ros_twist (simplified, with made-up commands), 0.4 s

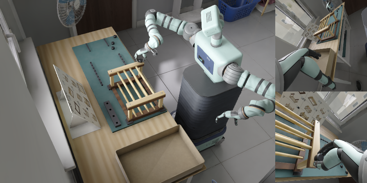R 477 -236 202, 0 0 -100, 87 -50 0, 20, tips 12 22 104, 18 55 105, 3 55 105. L 299 464 280, 0 0 -100, -76 64 0, 81, tips 13 10 103, 18 -89 104, 3 -90 105. Base. Camera 1096 983 1489, -29 -58 -76, -90 43 1

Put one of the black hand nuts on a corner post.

right_twist: {linear: {x: -0.001, y: -0.001, z: 0.004}, angular: {x: 0.00, y: 0.00, z: 0.00}}
right_gripper: {position: 0.020}
right_thumb: {thumb_x: -0.001, thumb_y: -0.037, thumb_z: 0.010}
right_index: {index_x: 0.001, index_y: 0.020, index_z: 0.005}
right_middle: {middle_x: -0.001, middle_y: 0.018, middle_z: 0.005}
left_twist: {linear: {x: 0.000, y: 0.000, z: 0.000}, angular: {x: 0.00, y: 0.00, z: 0.00}}
left_gripper: {position: 0.081}
left_thumb: {thumb_x: 0.000, thumb_y: 0.000, thumb_z: 0.000}
left_index: {index_x: 0.000, index_y: 0.000, index_z: 0.000}
left_middle: {middle_x: 0.000, middle_y: 0.000, middle_z: 0.000}
cmd_vel: {linear: {x: 0.000, y: 0.000}, angular: {z: 0.000}}
